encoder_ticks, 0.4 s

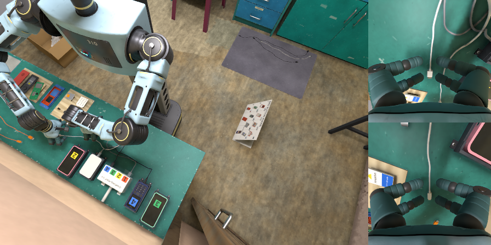R joints 63 49 -95 103 65 -70 42, 419 -194 833, 0 0 -100, 95 31 0, 19, tips 19 -17 109, 19 18 109, -19 18 109, -19 -18 109. L joints 70 7 -108 93 68 -72 -72, 336 -46 834, 0 0 -100, 97 25 0, 20, tips 19 18 109, 19 -18 109, -19 -18 109, -19 18 109. Torso joints 775. Base. Camera 424 477 1774, -30 -13 -95, -38 93 -1
2764,2601,966,3217,2793,1255,2521,19,19,-17,109,19,18,109,-19,18,109,-19,-18,109,2840,2123,819,3108,2817,1228,1229,20,19,18,109,19,-18,109,-19,-18,109,-19,18,109,775,0,0,2048

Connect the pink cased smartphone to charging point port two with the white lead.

2719,2573,956,3127,2776,1310,2489,16,19,-17,109,19,16,109,-19,16,109,-19,-16,109,2792,2070,798,2995,2796,1272,1178,9,19,12,106,19,-10,104,-19,-10,104,-19,10,104,775,0,0,2048
